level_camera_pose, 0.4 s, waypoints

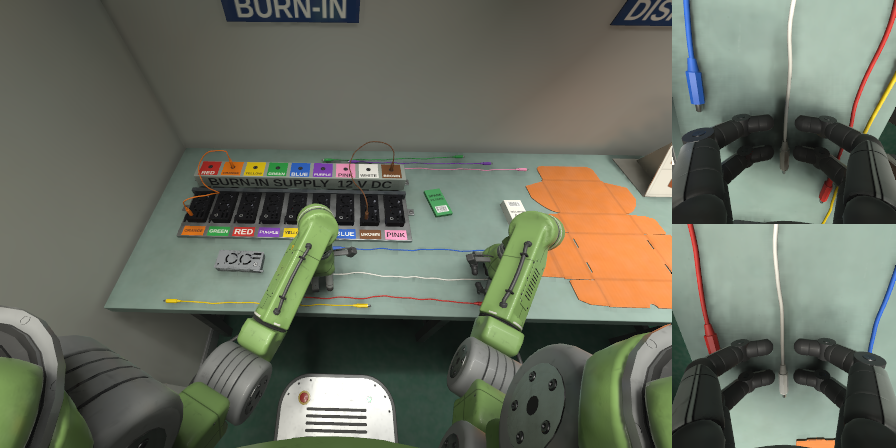R 409 713 302, 0 100 0, 3 0 100, 20, tips 19 -18 130, 18 18 130, -18 17 130, -18 -18 130. L -39 712 316, 0 100 0, 9 0 -100, 20, tips 18 18 130, 18 -18 130, -18 -18 130, -18 18 130. Base. Camera 709, 0 82 57, 100 0 0
R602678325500600500503500600020t500500500i500500500m500500500r500500500 L490678329500600500509500400020t500500500i500500500m500500500r500500500 B500500500

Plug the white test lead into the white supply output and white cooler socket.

R602679325500600500503500600011t500504501i500495501m500494500r500506500 L490679329501600500510500400011t500496500i500505500m500505500r500496500 B500501500
